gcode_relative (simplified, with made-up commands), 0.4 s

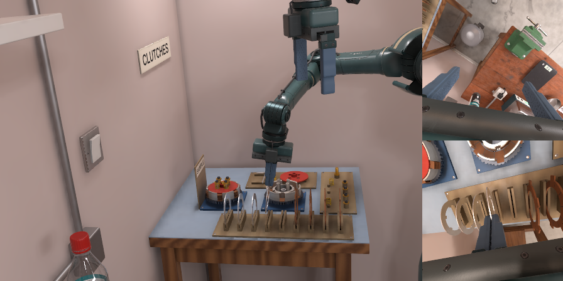R 468 -300 134, 14 -7 -99, -91 38 -15, 1. L 517 213 537, 0 0 -100, 0 100 0, 110. Base. Camera 823 1022 724, -14 -94 -31, -98 18 -9

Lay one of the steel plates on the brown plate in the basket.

T1 G91 G1 X-41.0 Y-37.5 Z-1.9 A-10.3 B-22.6 C2.2 S0.0
